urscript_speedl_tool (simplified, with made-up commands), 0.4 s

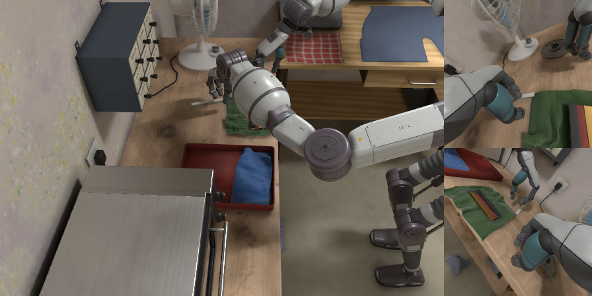R 149 979 1313, 0 100 1, -94 1 -34, 24, tips 21 36 153, 30 80 155, 6 81 154. L -41 973 1156, 1 100 -1, 55 -1 -84, 26, tips 21 -35 153, 30 -81 154, 5 -81 155. Base. Camera 1855, -3 74 67, 100 4 0

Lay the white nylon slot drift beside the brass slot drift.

right: speedl(in_tool([0.000, 0.000, 0.000, 0.00, 0.00, 0.00]), a=5)
right: rq_move(203)
right: set_thumb([0.000, 0.000, 0.000])
right: set_index([0.000, 0.000, 0.000])
right: set_middle([0.000, 0.000, 0.000])
left: speedl(in_tool([-0.051, -0.083, 0.018, -0.01, 0.00, 0.62]), a=5)
left: rq_move(198)
left: set_thumb([0.000, 0.000, 0.000])
left: set_index([0.000, 0.000, 0.000])
left: set_middle([0.000, 0.000, 0.000])
set_base([0.000, 0.000, 0.000])
